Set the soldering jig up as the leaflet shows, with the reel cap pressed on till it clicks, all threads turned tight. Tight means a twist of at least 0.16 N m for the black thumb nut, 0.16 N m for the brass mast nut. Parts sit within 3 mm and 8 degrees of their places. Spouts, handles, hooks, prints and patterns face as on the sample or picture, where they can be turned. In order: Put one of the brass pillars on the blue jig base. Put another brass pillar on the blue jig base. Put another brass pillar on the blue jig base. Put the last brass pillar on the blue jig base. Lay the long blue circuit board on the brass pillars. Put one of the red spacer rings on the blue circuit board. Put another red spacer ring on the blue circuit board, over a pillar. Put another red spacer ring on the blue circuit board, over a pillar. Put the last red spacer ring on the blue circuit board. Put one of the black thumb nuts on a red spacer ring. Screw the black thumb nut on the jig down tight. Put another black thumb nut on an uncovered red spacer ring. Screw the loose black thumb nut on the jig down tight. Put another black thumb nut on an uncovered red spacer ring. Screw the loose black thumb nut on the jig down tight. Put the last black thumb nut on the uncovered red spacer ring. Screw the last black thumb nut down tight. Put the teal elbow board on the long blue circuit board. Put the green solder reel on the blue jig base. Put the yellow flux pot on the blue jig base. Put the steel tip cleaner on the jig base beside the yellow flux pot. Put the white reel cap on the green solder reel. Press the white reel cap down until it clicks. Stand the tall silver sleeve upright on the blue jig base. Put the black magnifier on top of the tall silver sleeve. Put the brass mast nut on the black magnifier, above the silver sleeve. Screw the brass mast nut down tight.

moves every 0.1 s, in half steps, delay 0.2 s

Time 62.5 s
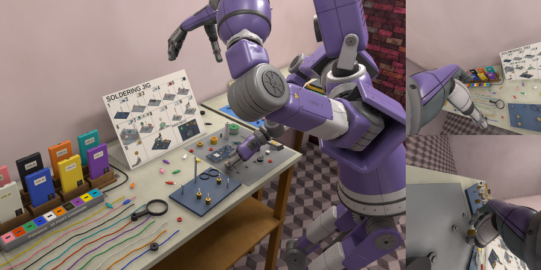C531 R534713552437575521455486412027t515526624i523567625m506568625r490540565e606638617 L499582489500600500598500482096t515512623i521394624m504394625r487393622e530578423

R494480501490498465500
R491480502490498463500
R491484502488500462500
R491488502488500464500
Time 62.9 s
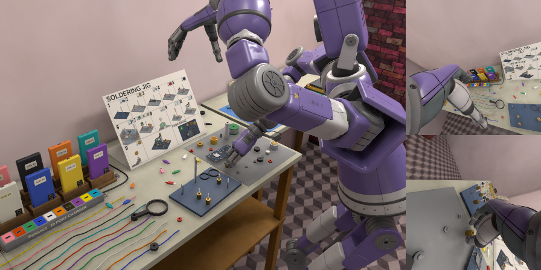C531 R533710552453587516454491412027t515526624i523567625m507567625r490540566e603632619 L499582489500600500598500482096t515512623i521394624m504394625r487393622e530578423

R491488502488500464500
R491486504488500462500
R492486500487500462500e419420479
R488486505489502467500t500499500i500501501m500501500e419414470
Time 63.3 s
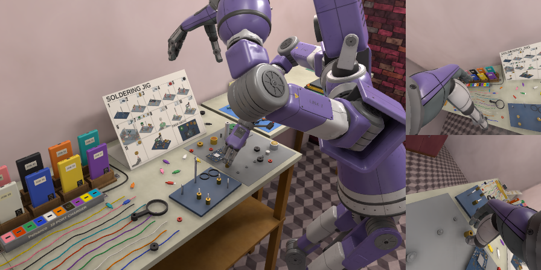C531 R532708552476597508452495412027t515526624i523567625m507567625r490540566e593622619 L499582489500600500598500482096t515512623i521394624m504394625r487393622e530578423

R486486509493504476500e441434473
R486486509496506483500
R495490503496504489500e495494497
Re502500500
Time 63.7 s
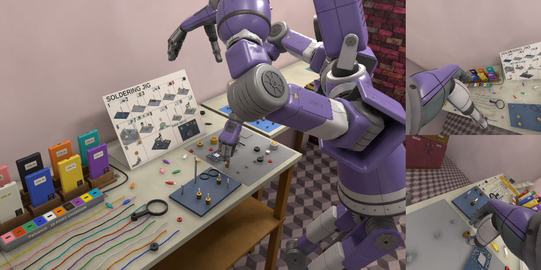C531 R531705554496600502451499413028t515525624i524568626m507568625r490540566e579606614 L498583488500600500598500482096t515512623i521394624m504394625r487393622e530578423

R500500500499500498500
hold
hold
R499512498
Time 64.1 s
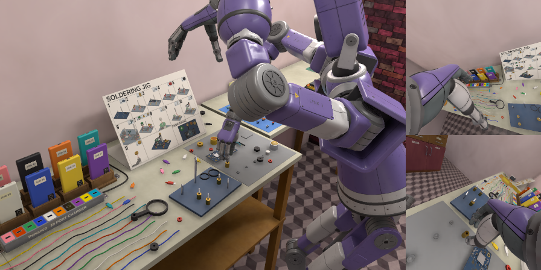C531 R530705554500600500450500414029t515525624i524568626m507568625r490540566e578606614 L499582489500600500598500482096t515512623i521394624m504394625r487393622e530577423

R499524498e491522496
R499530498e496530499
R500528500t500503500i500496500m500497500e500528500
R500526500t500506500i500494500m500495500e497524497
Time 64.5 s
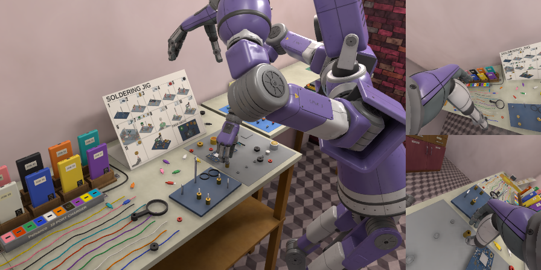C531 R530708553500600500450500414029t515525624i524568626m507568625r490540566e577608614 L498583488500600500598500482096t515512623i521394624m504394625r487393622e530578423

R500524500i500493500e499522498
Rt500505500i500493499m500495500e504518501
R498504500t500504500i500493499m500495500
Rt500504500i500495500m500495500
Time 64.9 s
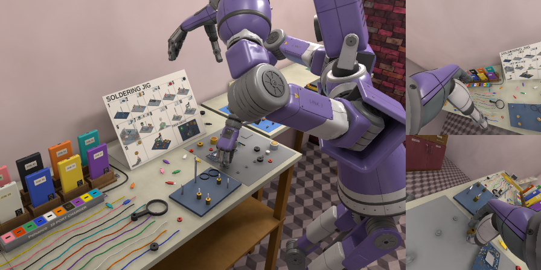C531 R530713553500600500450500414018t515530624i524562626m507564625r490540566e577613613 L499582489500600500598500482096t515512623i521394624m504394625r487393622e530578423

Rt500505500m500495500
Rt500501500i500500499m499500500
Rt500505498i499498499m499498499r500500499e505506503
Rt501508497i499496498m499497498r500500497
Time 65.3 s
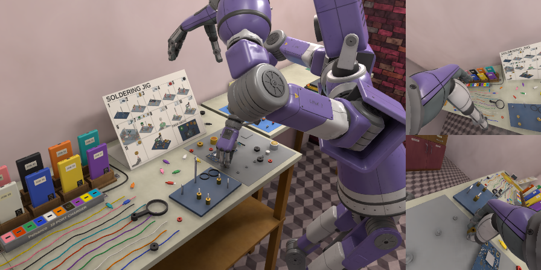C531 R530713553500600500450500414010t515533625i524557626m507559626r490540566e577614614 L499582489500600500598500482096t515512623i521394624m504394625r487393622e530578423

R500490498i499496499e515506508
R499470496r500500497e520500509
R500456473t500504499r500500497e519500509
R498450438e497510497
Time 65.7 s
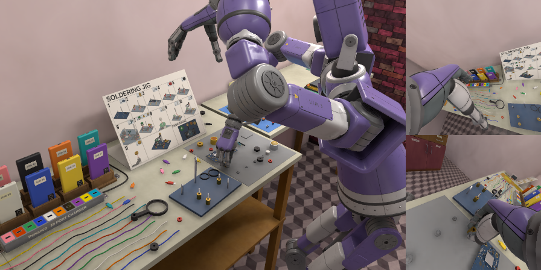C531 R530712553500600500450500414008t515535624i523557625m506559625r490540563e579615614 L498582489500600500598500482096t515512623i521394624m504394625r487393622e530578423

R495454408r500500497e473516485
R495456394r500501498
R495460392
R496466394
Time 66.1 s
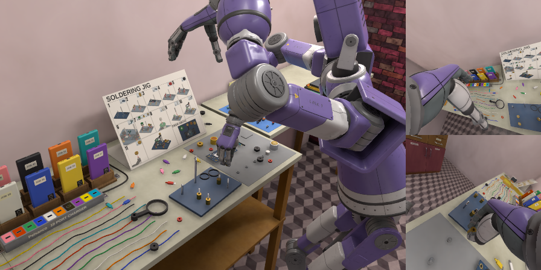C531 R529702539500600500450500414008t515535624i523557625m506558625r490540560e578617614 L499582489500600500598500482096t515512623i521394624m504394625r487393622e530578423

R497478411
R497498442
R497508468
hold
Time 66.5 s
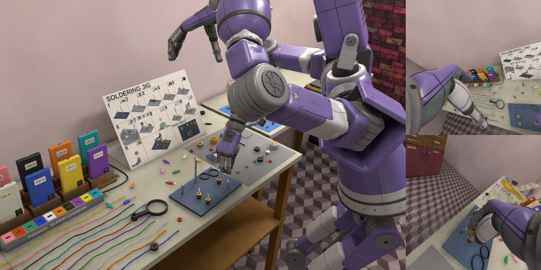C531 R528696520500600500450500414008t515535624i523557625m506558625r490541559e567621606 L498582488500600500598500482096t515512623i521394624m504394625r487393622e530578423

hold
R500500500
hold
R500502500
R502506500
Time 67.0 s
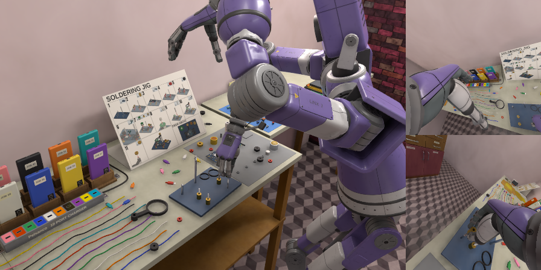C531 R528697517500600500450500414008t515535624i523557625m506558625r490541559e564623604 L499582489500600500598500482096t515512623i521394624m504394625r487393622e530578423

R502510499
R502512499
R502512499
R500512500
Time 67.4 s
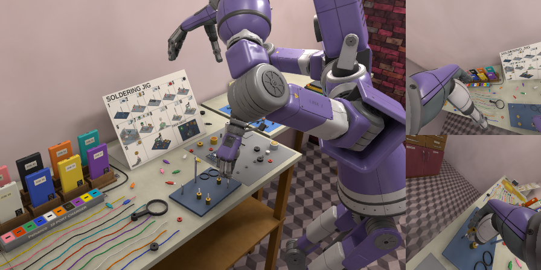C531 R528699517500600500450500414008t515535624i523557625m506558625r490541559e564624604 L499582489500600500598500482096t515512623i521394624m504394625r487393622e530578423

R500510500
R500510500
R500512500t499505499m501499500r500501499
R500512500
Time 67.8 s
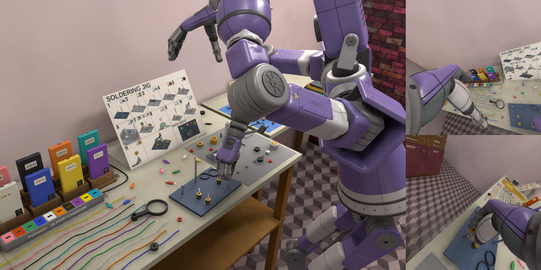C531 R528701517500600500450500414008t515534624i523557625m506558625r490541559e564626603 L499582489500600500598500482096t515512623i521394624m504394625r487393622e530578423

R500512500e495500497
R500510498e495500497
R499510498
R500510500t502506498m500498499
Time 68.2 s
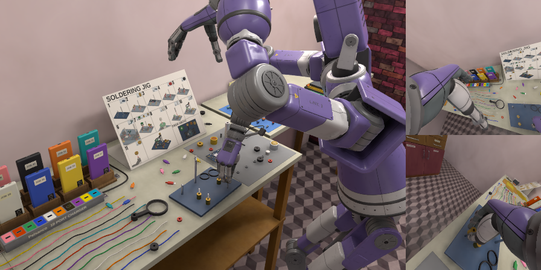C531 R528704517500600500450500414008t513534624i523556625m507559625r490542558e564626603 L498583489500600500598500482096t515512623i521394624m504394625r487393622e530578423

R500500500t502507498
Rt502508498m500497499
Rt502507498r500500499
hold
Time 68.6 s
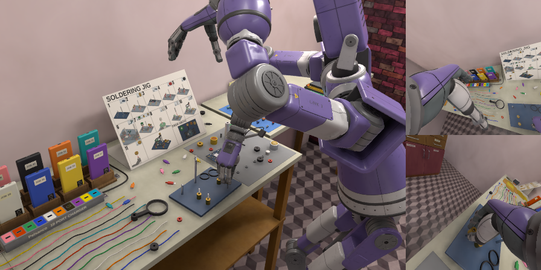C531 R529704517500600500450500414008t514534624i523556625m507559625r490542558e564627603 L498582489500600500598500482096t515512623i521394624m504394625r487393622e530578423

hold
hold
hold
R500502500
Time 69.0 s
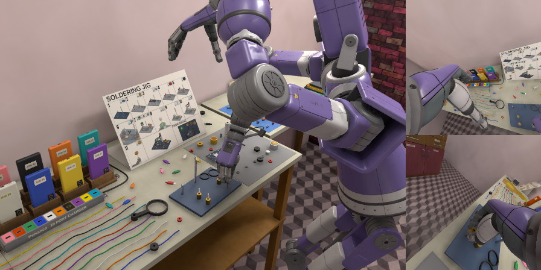C531 R528704517500600500450500414008t514534624i523556625m507558625r490542557e564627603 L499582489500600500598500482096t515512623i521394624m504394625r487393622e530578423

R500506500
R500510500
R500512500
R500512500
R500512500t502508498r500501499
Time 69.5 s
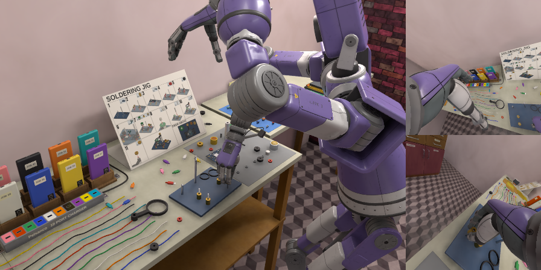C531 R528705517500600500450500414008t514534624i523556625m507558625r490542557e564627602 L499582489500600500598500482096t515512623i521394624m504394625r487393622e530578423

R500512500
R498510500
R498510500
R500510500
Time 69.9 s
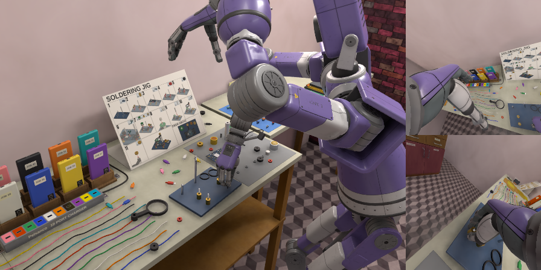C531 R528708517500600500450500414008t515534624i523556625m507558625r490543557e564629602 L499582489500600500598500482096t515512623i521394624m504394625r487393622e530578423

R500512498
R500512498
R500508500
hold
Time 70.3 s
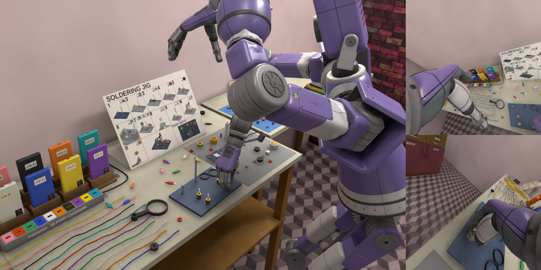C531 R528710517500600500450500414008t515534624i523556625m507558625r490543556e564631601 L499582489500600500598500482096t515512623i521394624m504394625r487393622e530578423

hold
hold
Rt500504499i500499499m500499499
Rt500499500i500501500m500501500
hold
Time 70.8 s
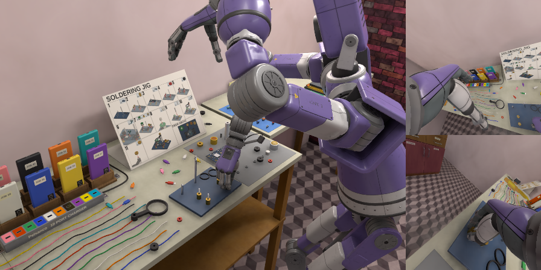C531 R528711517500600500450500414008t515534624i523556625m507558625r490543556e564631601 L499582489500600500598500482096t515512623i521394624m504394625r487393622e530578423

Rt500498500i500502500m500502500
Rt500498500i500502500m500502500
Rt500497500i500504500m500504500
Rt500494500i500509500m500508500r500498504
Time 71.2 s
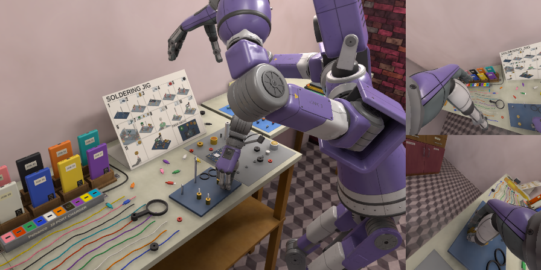C531 R528711517500600500450500414012t515532625i523558625m507560625r490543556e564631601 L498582489500600500598500482096t515512623i521394624m504394625r487393622e530578423

Rr500499505
Rr500499505
Ri500502501r500499505
Rr500499505
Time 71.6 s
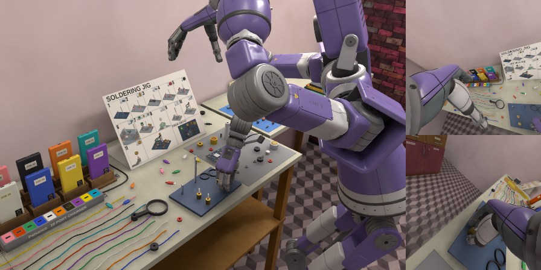C531 R528711517500600500450500414025t515526625i523566625m507567625r490542560e564631601 L499582489500600500598500482096t515512623i521394624m504394625r487393622e530578423

hold
hold
hold
R500488500t500495500i500506500m499505500
R500468500t500489500i500512500m499511500
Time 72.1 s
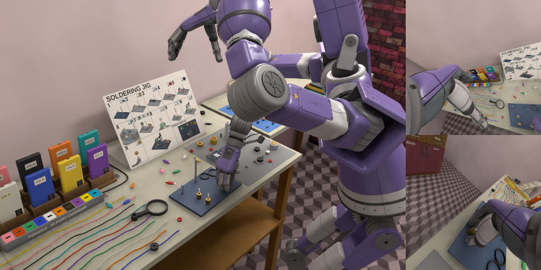C531 R528711517500600500450500414027t515526624i523567626m507568625r490541566e564631601 L499582489500600500598500482096t515512623i521394624m504394625r487393622e530578423

R500448502500504500500t500484500i500516500m500516500
R499438506500512500500t500484500i500516500m500515500
R498446516500524500500m500510500
R495462530500532500500
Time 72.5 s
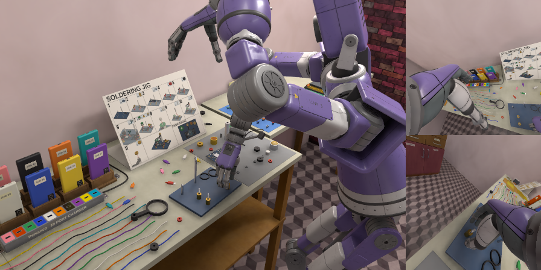C531 R528705517500600500449500414047t515517625i523578626m506578625r490541566e564628603 L498582489500600500598500482096t515512623i521394624m504394625r487393622e530578423

R495482538500536500500e533500524
R494492542500538500500
R496498542500538500500
R496500542500538500500
